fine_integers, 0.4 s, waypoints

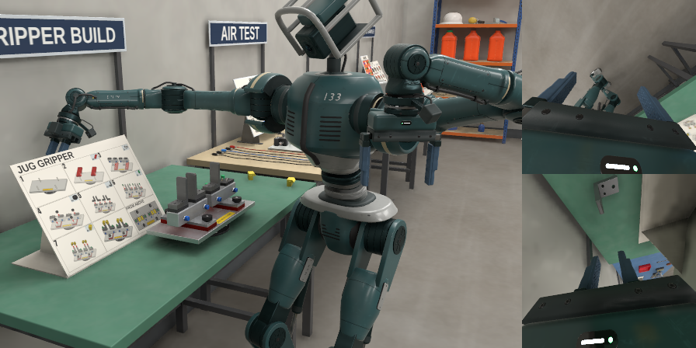R 519 -667 195, 54 13 -83, -21 98 2, 33. L 381 383 316, 0 0 -100, 71 -71 0, 110. Base. Camera 1226 799 578, -72 -64 -27, -66 75 0
51933,-66684,19532,-2656,25453,1034,3277,38120,38285,31593,28987,12012,-1,11000,0,0,0

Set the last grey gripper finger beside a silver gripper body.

50983,-67013,7729,-3138,25400,1173,3277,38125,38281,31581,28991,12014,-3,11000,3,-2,-1
